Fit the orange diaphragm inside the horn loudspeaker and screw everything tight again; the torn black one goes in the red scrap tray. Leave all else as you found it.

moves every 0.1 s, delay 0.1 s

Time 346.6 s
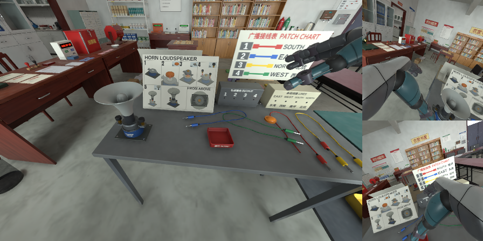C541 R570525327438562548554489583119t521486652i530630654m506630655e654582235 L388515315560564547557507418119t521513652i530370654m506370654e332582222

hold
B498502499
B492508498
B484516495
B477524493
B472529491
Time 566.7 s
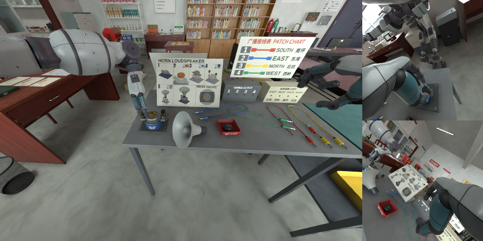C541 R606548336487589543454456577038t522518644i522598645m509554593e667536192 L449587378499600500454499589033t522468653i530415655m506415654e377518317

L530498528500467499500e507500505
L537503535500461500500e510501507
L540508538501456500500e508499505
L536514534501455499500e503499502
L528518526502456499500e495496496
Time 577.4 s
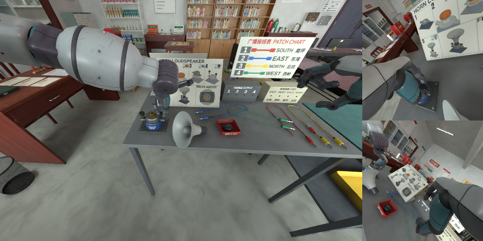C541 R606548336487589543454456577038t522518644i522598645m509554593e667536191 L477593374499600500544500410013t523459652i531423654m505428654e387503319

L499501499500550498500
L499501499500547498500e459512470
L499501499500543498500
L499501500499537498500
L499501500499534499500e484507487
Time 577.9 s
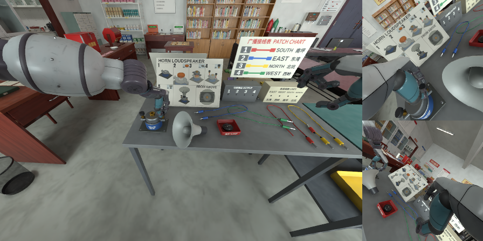C541 R606548336487589543454456577038t522518644i522598645m509554593e667536191 L476593374499600501460500408013t523459652i531422654m505428654e364509305

L499501500499532499500
L499501500499530499500
L499501500499529499500
L499501501499529499500e495525502
Re500500500 L499501501499530499500e498535506
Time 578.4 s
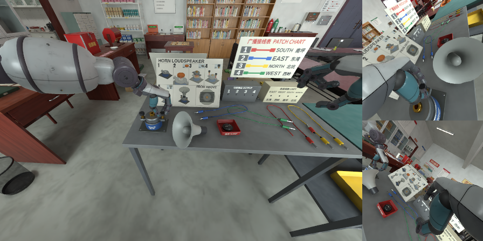C541 R606548336487589543454456577038t522518644i522598645m509554593e667536191 L476593374500600501417500444013t523459652i531423654m505428654e359514301

L499501501499532500500
L499501501500533500500
L500501501500536500500t503466485i498523491m502513493
L499501502499540501500
L500501502499544501500e531510528
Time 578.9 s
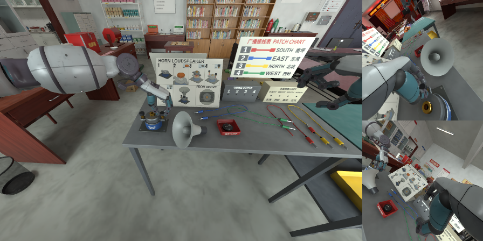C541 R606548336487589543454456577038t522518644i522598645m509554593e667536191 L476593375501600501400501504013t523459652i530422654m505428654e362528307

L500501502499548501500
L500501502499552501500e546504534
L500501503500553502500
L501501502500554502500e552494531
L501501502500554502500e551489527
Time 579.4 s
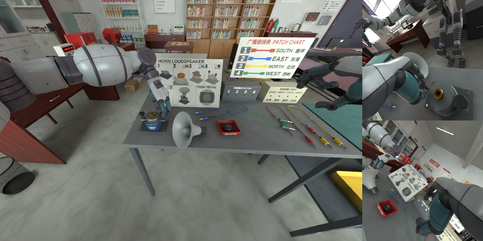C541 R606549337487589543454456577038t522518644i522598645m509554593e667536191 L476594375502600500443501582013t523459652i530422654m505428653e382533322

L501501502500554502500
L502501502501554502500e544477517
L501501501501553502500t501474490i499518494m501509495e539461511
L501501501502553502500t500491497i500506498m500503498e534457506
L501500501501550502500t500501500i500499500m500499500e525468503
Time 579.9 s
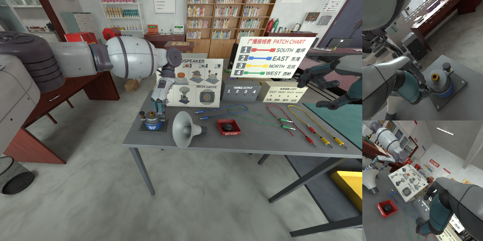C541 R605548336487589543454456577038t522518644i522598645m509554593e667536192 L477593375502600499538500593014t523459652i530422654m505428653e404522332

L501500501501532502500
L499501501501508502500t499501500
L498501501501480501500t499501500i500501500m500499500e496502499
L497501501501458501500t499503500i500498500m500497500
L497500500501448501500t500504500i500496500m500496500e479507494
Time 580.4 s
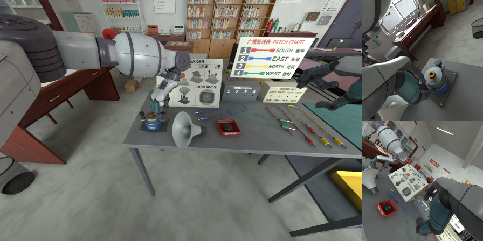C541 R606549337487589543454456577038t522518644i522598645m509554593e667536192 L477594375501600500553500585019t523462652i530419654m505425654e410516332

L497500499500445500500m500496500
L498498499500445500500i500499500m500498500
L497499499499445500500t499501500m500496500e456509483
L498499499500446499500e454502477
L498499498500446499500t499501501e450498472
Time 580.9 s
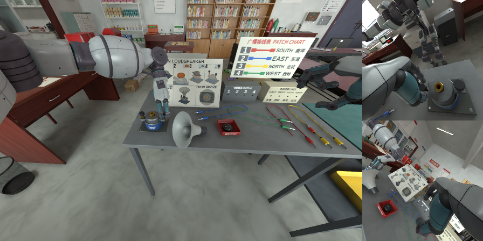C541 R606549336487589543454456577038t522518644i522598645m509554593e667536191 L476594375499600500458499591027t523465652i530416654m505420654e394520327

L499498498500445499500t499501501i500502501m501499501e450497469
L499497498500445499500e453490466
L499500498500448498500
L500499498501451498500e467483469
L501499499501457498500
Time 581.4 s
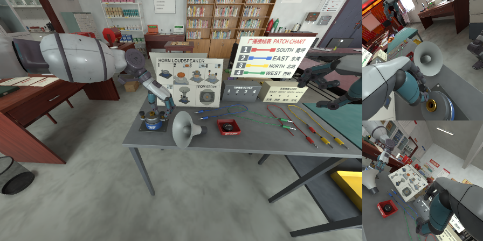C541 R606548336487589543454456577038t522518644i522598645m509554593e667536191 L476593374498600499401498517028t521466653i530418655m506418655e371515313

L502499499501463498500e485476479
L501500499501467499500e495468484
L501499499501469499500
L501499499500472499500e503471490
L500499499500475499500e502485494
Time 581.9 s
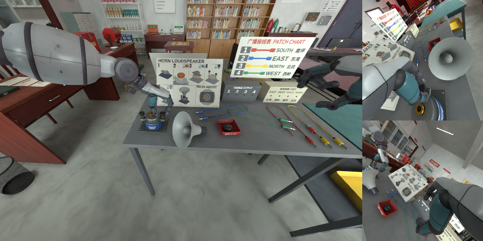C541 R606548336487589543454456577038t522518644i522598645m509554593e667536191 L476593374500600500411500454028t521466653i530418655m506418655e366500303

L500500500501476500500e500492496
L501500500501476501500e499499499
L502500500500474501500e497512503
L501499501500470500500e495524506
L500499502501468500500e497528509
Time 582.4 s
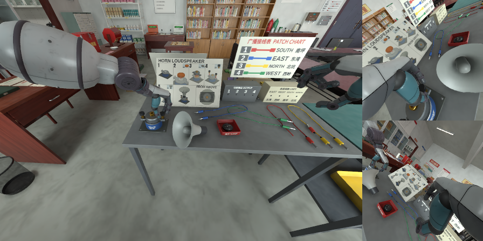C541 R605548336487589543454456577038t522518644i522598645m509554593e667536191 L477593374500600499441499419028t521466653i530418655m506418655e366498302

L500499501501464501500e503531515
L501500501501457501500e515528523
L501500502501451501500
L502499502501447502500
L502498502500446502500e551490534
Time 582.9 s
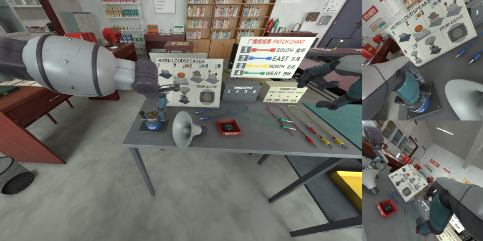C541 R606548336487589543454456577038t522518644i522598645m509554593e667536191 L477593375502600499515499401028t521466653i530418655m506418655e370511311

L501499502500446502500e557486532
L500500502500446503500e557488529
L500500501500446503500e551496525
L500500501499446502500t500497500i500504500m500503500e548494520
L499499501499446502500t500495500i500507500m500505500e548482514
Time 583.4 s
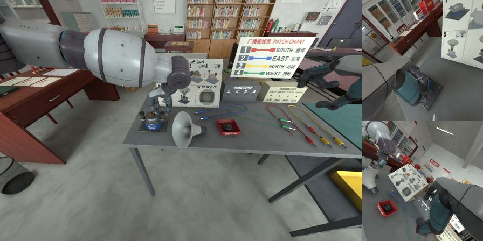C541 R606548336487589543454456577038t522518644i522598645m509554593e667536191 L477593375502600500591498459027t522466653i530418655m506419655e396507325

L499498501499454502500t500495500m500505500e541475507
L500498500499475502500t500495500i500506500m500506500
L500498500499492501500t500496499i499504499m500501499
Lt502481494i499514495m500506497
Lt504468488i499522491m500510495
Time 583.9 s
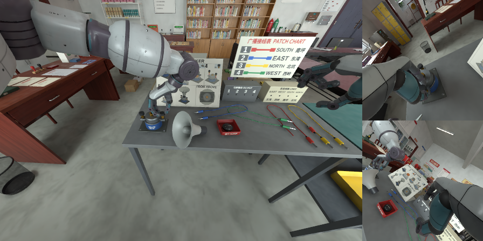C541 R605548336487589543454456577038t522518644i522598645m509554593e667536191 L476592375501600500600499510018t521462654i530425655m506423655e410501328

Lt504467487i499522491m500510496
L500499499500501501500t505462484i499525489m501512495
L500499499500518500500e496492496
L500499499500539500500t505462484i498527489m501513495
L500499498500551500500t504464485i497524490e472486485
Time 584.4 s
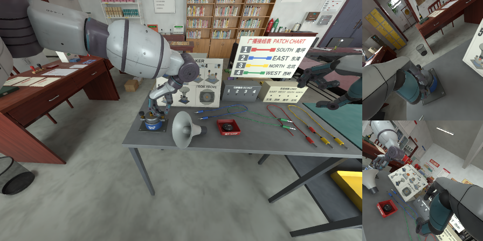C541 R605548336487589543454456577038t522518644i522598645m509554593e667536191 L477592375500600499600500492013t521460653i532428654m506424654e410500328

L500499497500554499500t504465486i499523491e462496483
L500499496500554499500t502468487i503523491m501510496e448511481
L500500497500554499500t500471489i500520492m501509496e440526479
L500499497500554499500t499475490i498517493m501508496
L499499497500554498500t499477492i497514494
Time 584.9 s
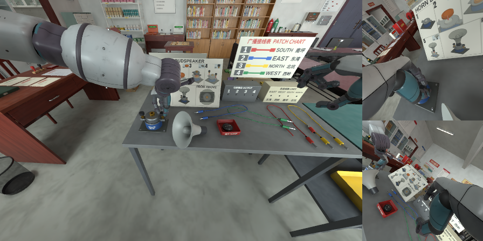C541 R606548336487589543454456577038t522518644i522598645m509554593e667536191 L477592375498600499548500412012t524459653i532428655m506425654e389501320

L498499497500552498500t499479493i498514495m501508497
L498499497500549498500t499477492e455515469
L498499498500545498500t499476492i499517494
L498499499500539498500e475506479
L498499499500535498500
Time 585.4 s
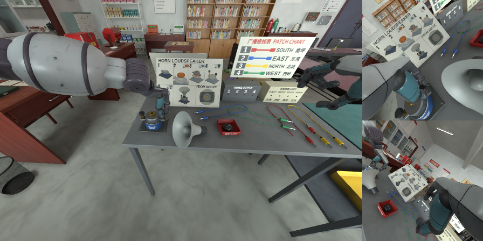C541 R606548336487589543454456577038t522518644i522598645m509554593e667536191 L477592374498600500462499408013t523459653i531427655m506424655e366510306

L498499499499533498500t499478492i498515494
L498499500499532498500
L498499501499530499500t499480493i498513495
L498499501500530499500e494526501
L498499501500531499500t499479493i498514495e497540506
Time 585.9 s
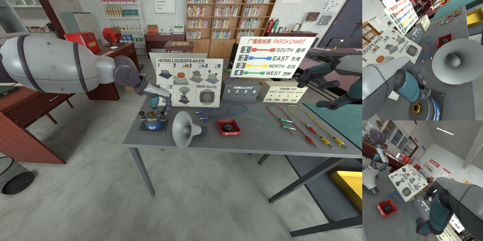C541 R605548336487589543454456577038t522518644i522598645m509554593e667536191 L477592374498600500417499445013t523460653i531427655m506424655e360514302

L498499502499533499500e502541509
L498499502499535500500
L498499502499538500500
L498499503499541500500
L499499503499545500500e531512528
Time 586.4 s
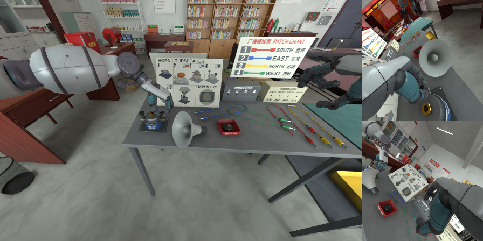C541 R605548336487589543454456577038t522518644i522598645m509554593e667536191 L476592373499600501400499507014t522460653i530427655m506424655e362530308

L499499503499549500500e538506531
L500499504499552501500
L500499504499554501500e549499532
L501499504500554501500e551490530
L502499503500554502500t498480493e551489527
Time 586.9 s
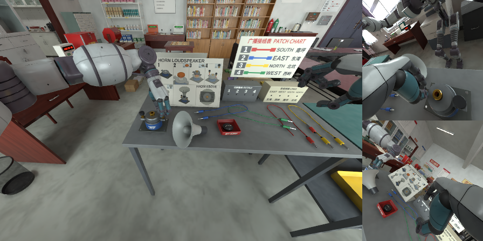C541 R605548336487589543454456577038t522518644i522598645m509554593e667536191 L475592374501600500446501584014t522460653i530427655m506424655e382534322

L502499503500554502500e547486522
L503499503500554502500e544466516
L503499502500554502500t499487496i500509497m500506498e541451511
L503499501500554502500t500497499i500502499m500502499e536450505
L503498501500548501500t501500500i500499500m500499500e524467502
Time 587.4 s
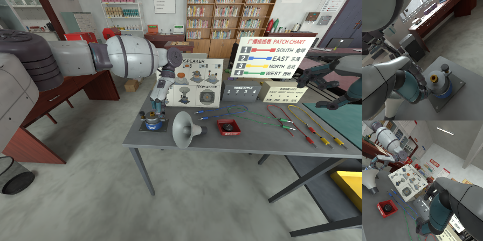C541 R606548336487589543454456577038t522518644i522598645m509554593e667536191 L475593375501600500541500591014t522460653i530427655m505424655e404521331

L502498500500528501500t500501500
L501499499501503501500i499500500m500499500
L500500499501475501500t498501500m500499500e496502499
L500500499501455501500t498503500i500497500m500496500
L500500499500448500500t499506500i500492499m500494500e479507494
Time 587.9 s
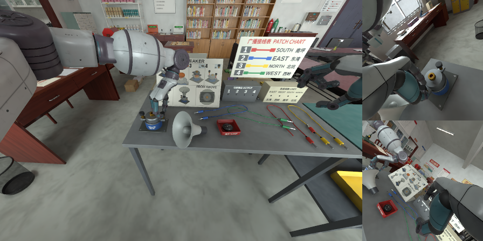C541 R605548336487589543454456577038t522518644i522598645m509554593e667536191 L476592375499600501549500587019t522463654i530424655m505422655e409514332

L499500499500447499500i500492499m500496500
L499499499500446499500t500502500
L498499499500446499500t500499500i500499500e455508481
L498500499500446499500e452502476
L499500498501446498500i500502500e451496472
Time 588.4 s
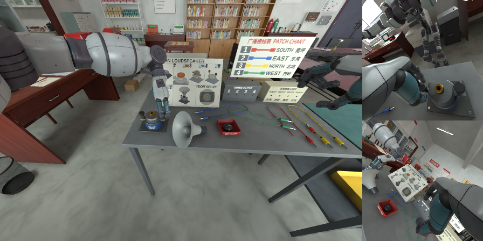C541 R606548336487589543454456577038t522518644i522598645m509554593e667536191 L476592375497600500454499589030t522467654i530416654m505417655e394518326

L500499498501447498500
L500498498501448498500e454493467
L500499498501450498500e461485467
L501499499502453498500
L501501498502459498500e479479475
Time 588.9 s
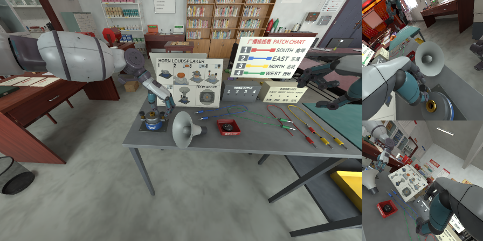C541 R606548336487589543454456577038t522518644i522598645m509554593e667536191 L476592374498600499401498513028t522466654i530418654m505417655e371512312

L501499499502465499500
L501499499501468499500e498464484
L501500499501471499500
L501500499502475500500
L500500499502478501500e518461494
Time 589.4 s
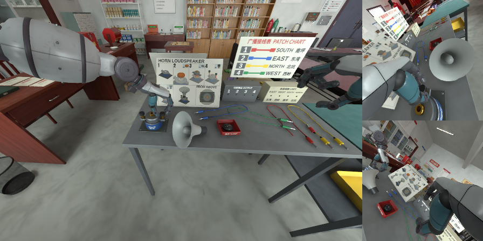C541 R606548336487589543454456577038t522518644i522598645m509554593e667536191 L476592374500600499412499452028t522466654i530418654m505417655e368496303

L500499500501479501500e515471496
L500500500501480501500e510483498
L500500500501478501500e502497500
L500501500501475501500e494513503
L501500500501474500500e491523506
